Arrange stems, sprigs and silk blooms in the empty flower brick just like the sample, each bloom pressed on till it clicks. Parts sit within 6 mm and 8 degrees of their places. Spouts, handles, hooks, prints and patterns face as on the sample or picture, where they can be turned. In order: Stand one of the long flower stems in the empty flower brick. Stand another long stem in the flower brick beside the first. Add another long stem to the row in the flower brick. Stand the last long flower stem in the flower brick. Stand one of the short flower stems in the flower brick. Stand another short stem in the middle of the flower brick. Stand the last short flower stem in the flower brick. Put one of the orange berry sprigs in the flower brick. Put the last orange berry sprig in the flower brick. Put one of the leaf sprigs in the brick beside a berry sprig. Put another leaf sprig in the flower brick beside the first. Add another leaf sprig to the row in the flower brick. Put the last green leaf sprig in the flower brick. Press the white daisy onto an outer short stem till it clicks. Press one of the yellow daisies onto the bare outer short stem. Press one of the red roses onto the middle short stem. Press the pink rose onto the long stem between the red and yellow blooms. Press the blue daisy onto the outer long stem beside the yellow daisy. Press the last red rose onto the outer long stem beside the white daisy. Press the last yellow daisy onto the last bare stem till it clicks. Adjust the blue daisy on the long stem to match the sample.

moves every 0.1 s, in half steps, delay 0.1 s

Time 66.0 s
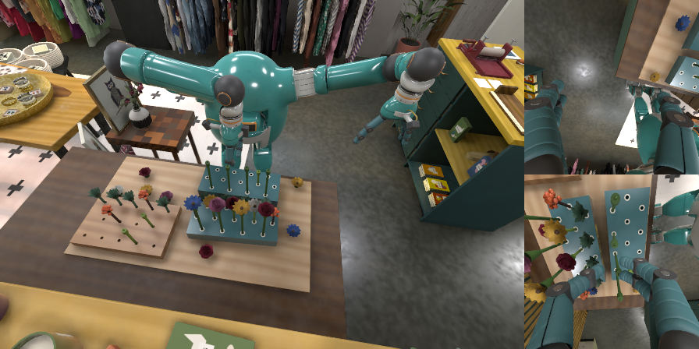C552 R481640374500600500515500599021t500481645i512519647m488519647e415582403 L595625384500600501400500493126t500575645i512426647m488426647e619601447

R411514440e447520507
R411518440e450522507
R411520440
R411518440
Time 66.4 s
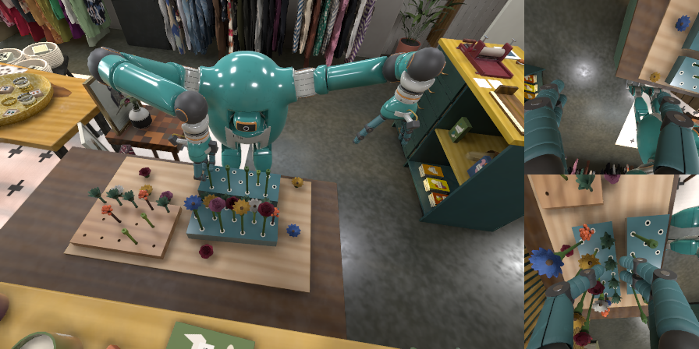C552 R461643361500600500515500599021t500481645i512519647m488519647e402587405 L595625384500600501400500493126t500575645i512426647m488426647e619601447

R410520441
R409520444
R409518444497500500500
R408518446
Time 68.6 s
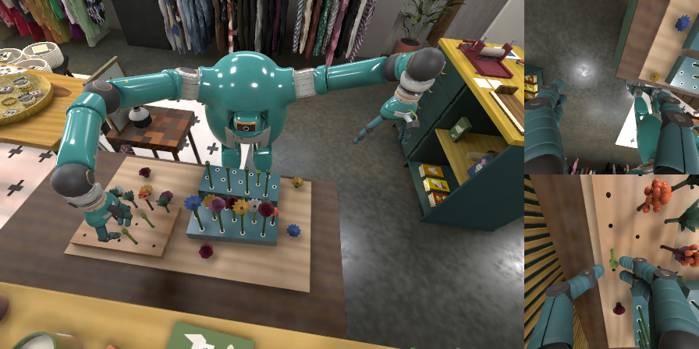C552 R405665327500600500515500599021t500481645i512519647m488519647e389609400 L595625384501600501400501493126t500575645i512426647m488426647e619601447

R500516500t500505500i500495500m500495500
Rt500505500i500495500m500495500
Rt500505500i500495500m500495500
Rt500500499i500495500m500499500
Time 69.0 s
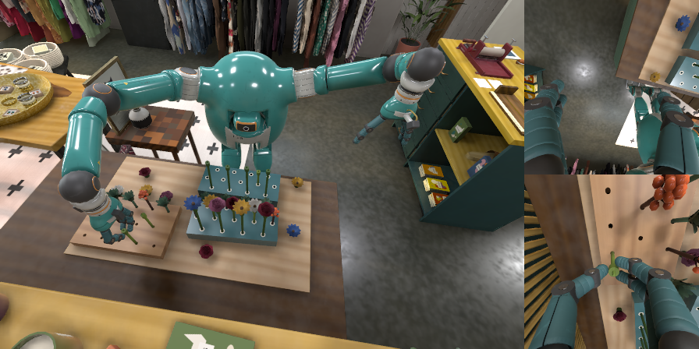C552 R405671327500600500515500599008t500487646i512512647m488512647e389610400 L595625384501600501400501493126t500575645i512426647m488426647e619601447

Rt500503499i500498499m500497499
Rt500507497i500496498m500495498
Rt500509496i500496497m500494497
Rt500506497i500496498m500496498
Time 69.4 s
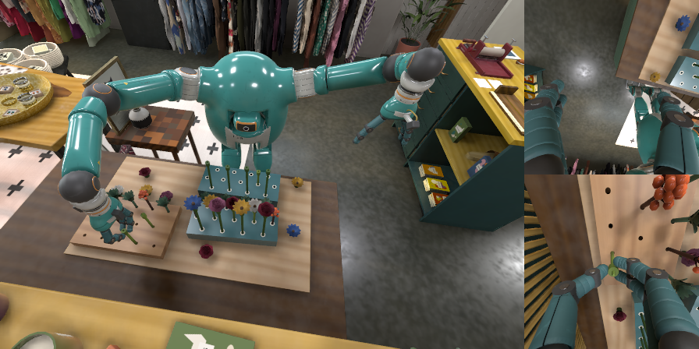C552 R405671327500600500515500599005t500488646i512510647m488511647e389610400 L595625384501600501400501493126t500575645i512426647m488426647e619601447

R500496500t500506498i500495498m500495498
R500482500t500506498
R503464500
R510448505
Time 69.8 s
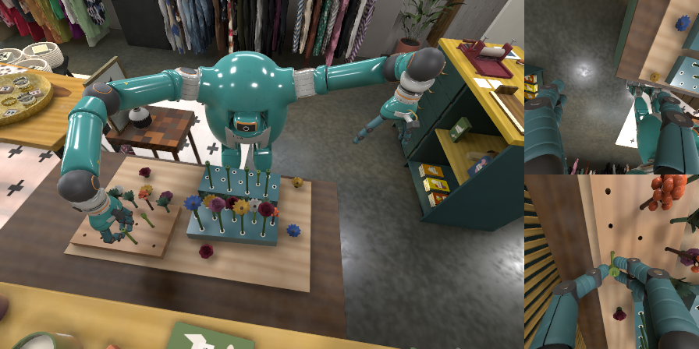C552 R405670327500600500515500599004t500489645i512510646m488510646e389610400 L595625384501600501400501493126t500575645i512426647m488426647e619601447

R519440512t500507497m500494498
R542440529i500494498
R564442542e502456520
R575442548e502458523
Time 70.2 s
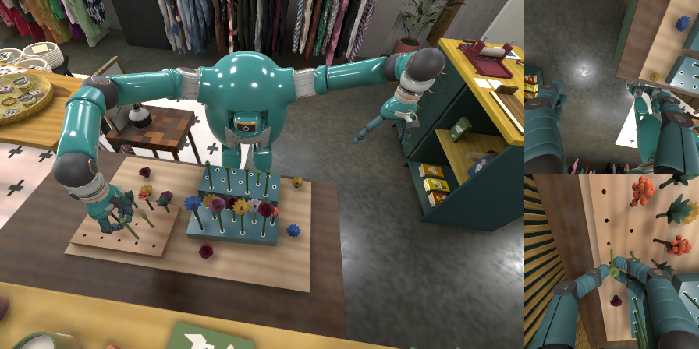C552 R408659329500600500516500599004t500489645i512511646m488510647e389604402 L595625384501600501400501493126t500575645i512426647m488426647e619601447

R578444551t500508497e505464517
R577446552
R577446552
R575444553m500493498
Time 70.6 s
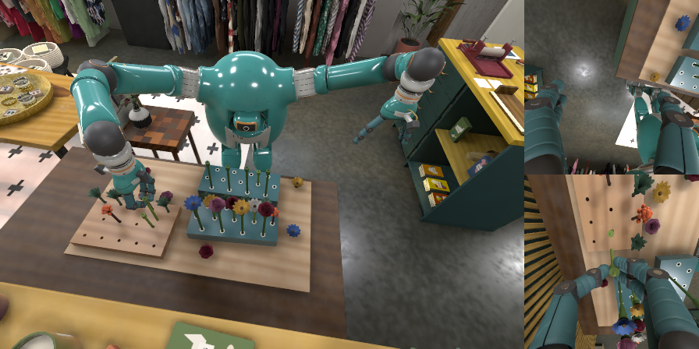C552 R424647340500600499515501599004t500489645i512510646m488510647e390596406 L595625384500600501400501493126t500575645i512426647m488426647e619601447

R575442553
R572440553i500493497m500493497
R569440556
R566442559
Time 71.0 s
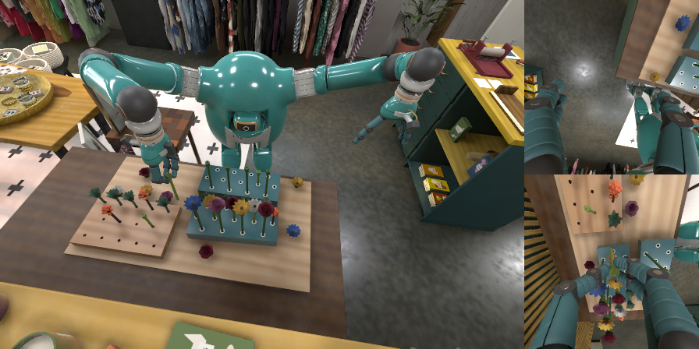C552 R443632353500600499515501599004t500490645i512510646m488510647e394589408 L595625384501600501400501493126t500575645i512426647m488426647e619601447

R566442562e529462514
R572448562e535460515
R576458561
R582470561
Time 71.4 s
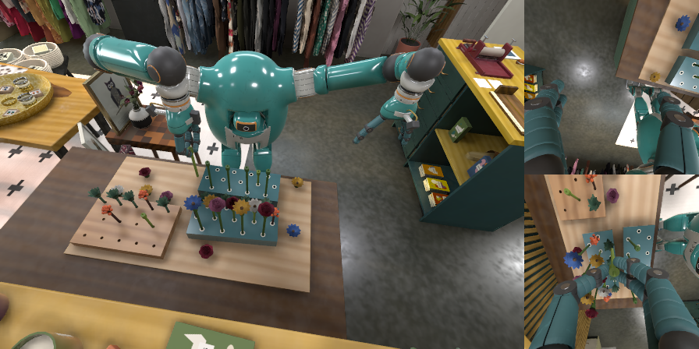C552 R458620366500600499515501599003t500489645i512510646m488510647e401581411 L595625384501600501400501493126t500575645i512426647m488426647e619600447

R585484558
R586506554
R582532550
R570558542e536494492
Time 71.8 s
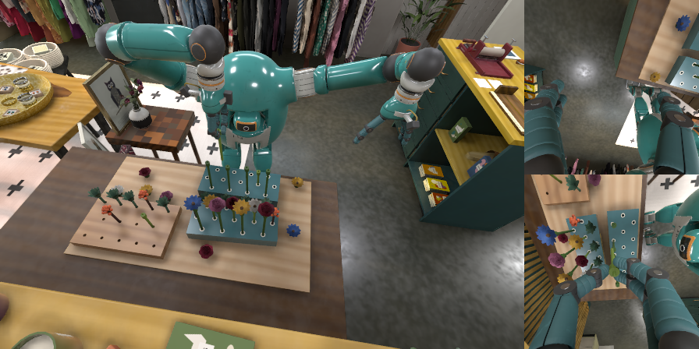C552 R476617379500600499515501599003t500489645i512510646m488510647e411575411 L595625384501600501400501493126t500575645i512426647m488426647e619600447

R554580533e526504487
R537594523e518514481
R523602514e511522477
R512598508
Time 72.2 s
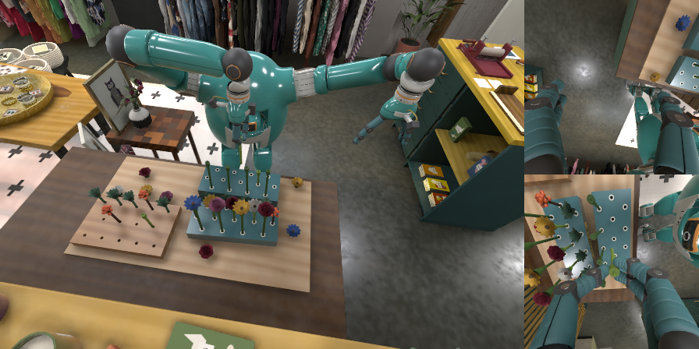C552 R489633387500600499515501599003t500489645i512510646m488510647e417576408 L595625384501600501400501493126t500575645i512426647m488426647e619601447

R507588505
R503564503
R501538501
R500516500
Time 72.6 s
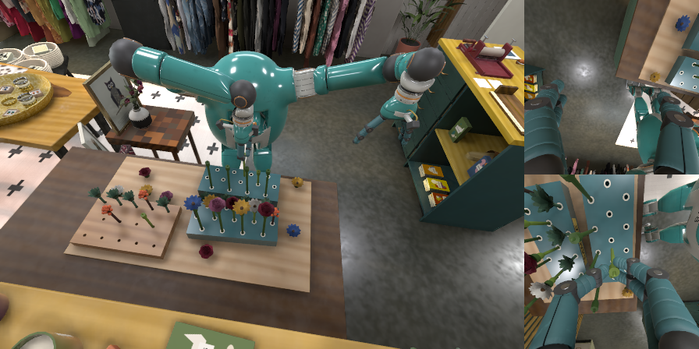C552 R491651388500600500515500599003t500489645i512510646m488510647e419581403 L595625384501600501400501493126t500575645i512426647m488426647e619601447

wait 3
R500500500
hold
hold
R489510499503500503500
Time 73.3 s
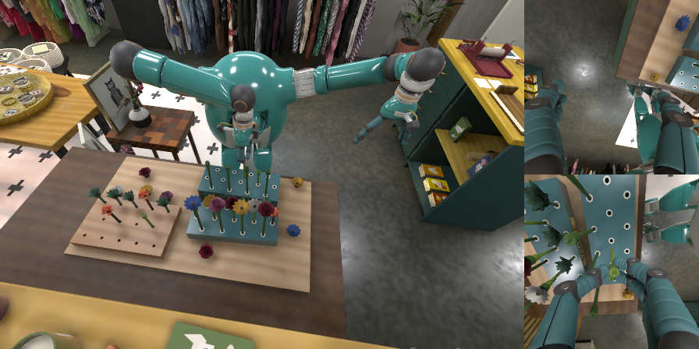C552 R491654388500600500515500599003t500489645i512510646m488510647e419582403 L595625384501600501400501493126t500575645i512426647m488426647e619601447

R479520497
R482526498503500503500
R489530499
R496528501
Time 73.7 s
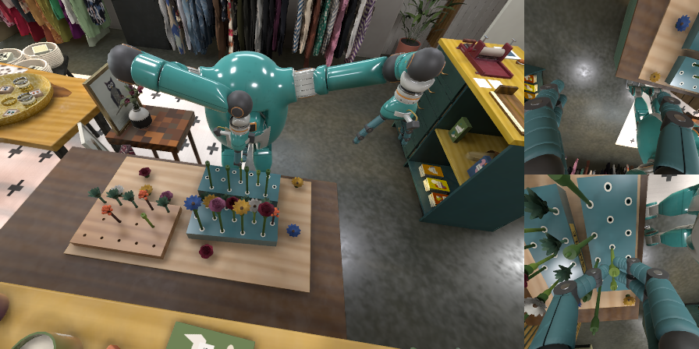C552 R488658388498600501515499599003t500489645i512510646m488510647e417583402 L595625384501600501400501493126t500575645i512426647m488426647e619601447

R499520501
hold
hold
R500500500
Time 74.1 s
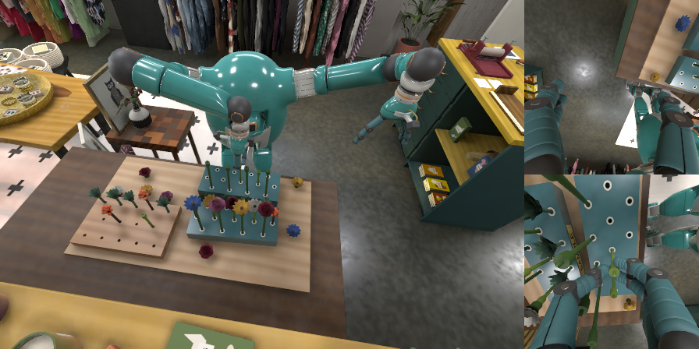C552 R488662388498600501515499599003t500489645i512510646m488510647e417585401 L595625384501600501400501493126t500575645i512426647m488426647e619601447

hold
R500502500
R500516500501500499500
R500530500i500494498
R500534500501500499500t500504498i500497499m500497499e505508493
R501528501t500497500i500503500m500503500
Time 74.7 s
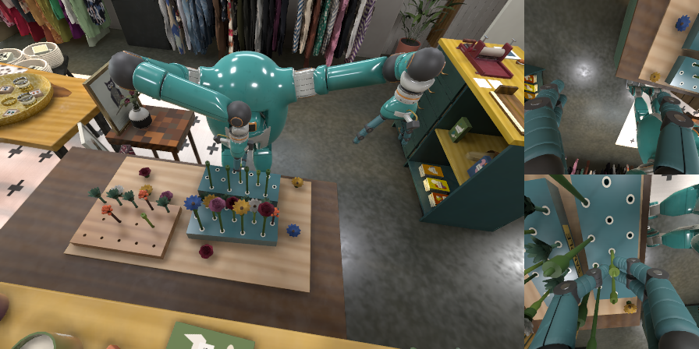C552 R488666388499600502515498599004t500489645i512510646m488510647e417587399 L595625384501600501400501493126t500575645i512426647m488426647e619601447

R501518501t500492500i500508500m500508500
R501510501t500491500i500508500m500508500
R501504501
R500500503t500497500
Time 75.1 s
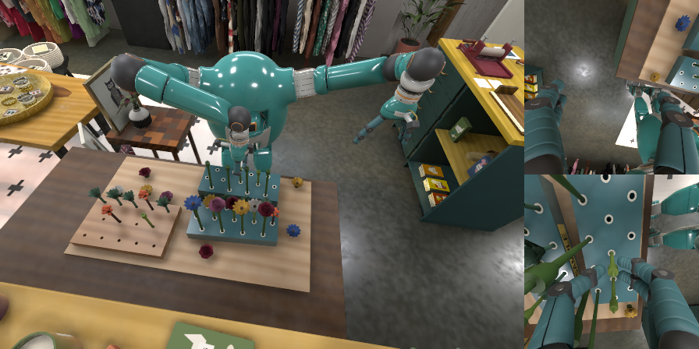C552 R488670388499600502515498599016t500483645i512516646m488516647e418587399 L595625384501600501400501493126t500575645i512426647m488426647e619601447

R501484501i500501500m500501500
R501462499
R499434493
R492412485
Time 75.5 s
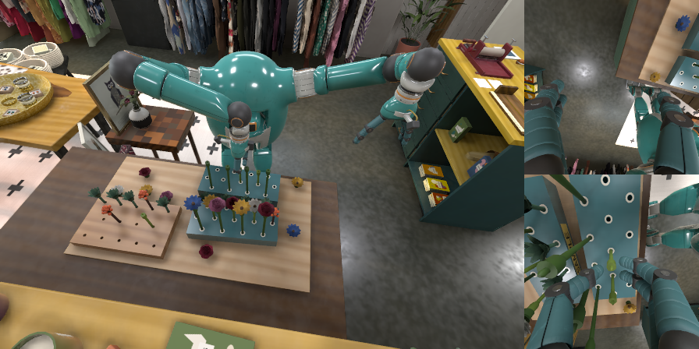C552 R488664388499600502515498599022t500480645i512519646m488519647e418586400 L595625384501600501400501493126t500575645i512426647m488426647e619601447

R480410469
R466422453499500499500
R445446442
R428468438e455506513
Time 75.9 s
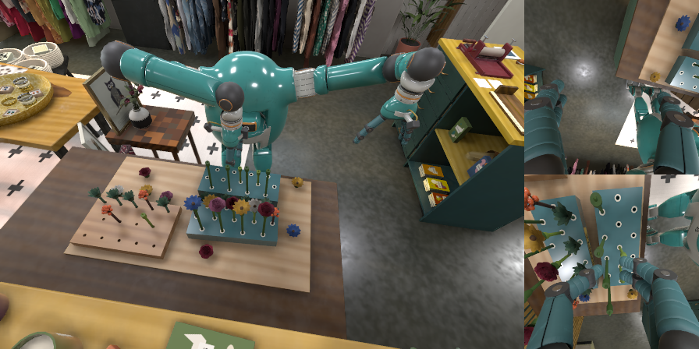C552 R482646381500600502515498599021t500480645i512519646m488519647e413583404 L596625384500600501400501493126t500575645i512426647m488426647e619601447

R415486442e450512513
R411496446e446518511
R409504450499500501500e447520513
R408510451
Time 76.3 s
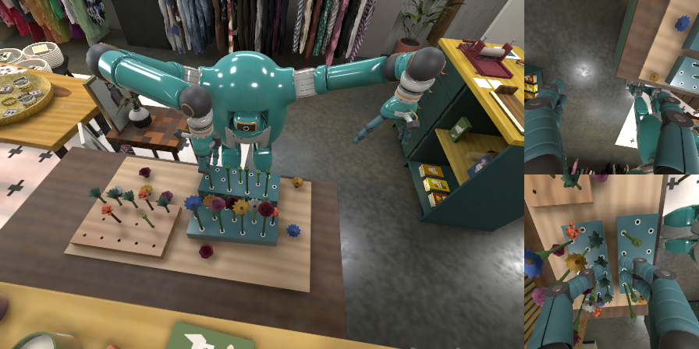C552 R463643368500600502515498599021t500480645i512519646m488519647e401586406 L595625384500600500400500493126t500575645i512426647m488426647e619601447

R409512453499500501500
R409512453497500500500
R409516453
R409520453
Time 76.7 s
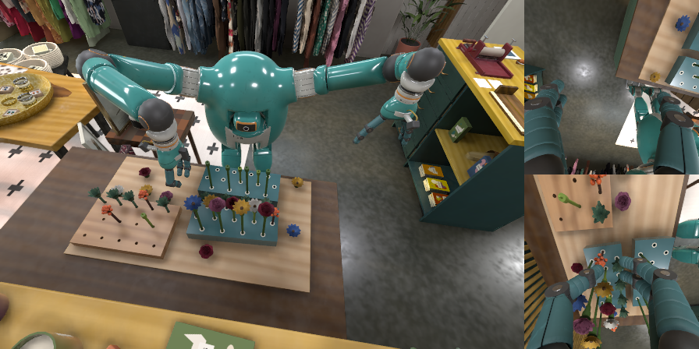C552 R446645359500600501515499599021t500480645i512519646m488519647e391591409 L595625384500600501400501493126t500575645i512426647m488426647e619601447

R410524451e476520506
R413526452499500501500e481518503
R423530456497500500500e484520501
R435536461
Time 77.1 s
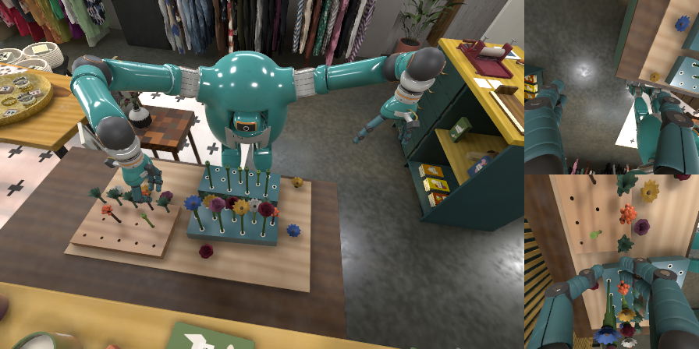C552 R424651347500600500515499599021t500480645i512519646m488519647e385596410 L595625384500600501400501493126t500575645i512426647m488426647e619600447

R457530474
R481522488
R494514497
R500504500499500501500
